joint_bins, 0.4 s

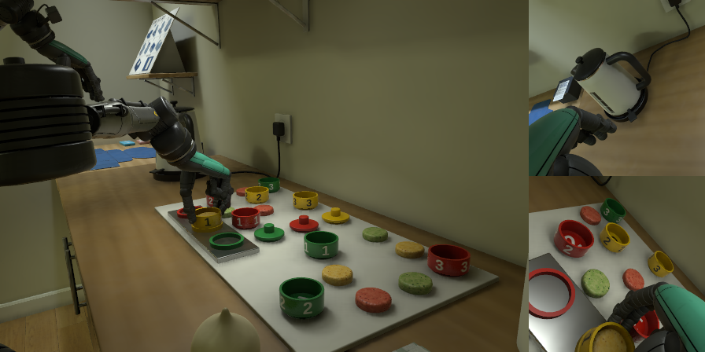R joints 58 102 -51 133 65 -61 56, 432 -365 50, 0 0 -100, 98 -22 1, 50, tips 15 12 124, 24 77 125, 7 78 125, -10 43 56, -22 42 51. L joints 121 29 -73 107 80 -103 75, 453 20 273, 0 0 -100, -100 0 0, 96, tips 15 12 123, 21 -106 124, 4 -106 125, -13 -107 122, -28 -104 102. Torso joints 223. Base. Camera -148 -856 305, 83 51 -24, 51 -86 -4

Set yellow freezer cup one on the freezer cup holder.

132 131 133 130 136 123 125 147 126 106 132 129 140 130 128 140 131 128 128 128 128 128 128 128 128 128 128 128 128 128 255 128 128 128 128 128 128 128 128 128 128 128 128 128 128 128 128 128 128 128
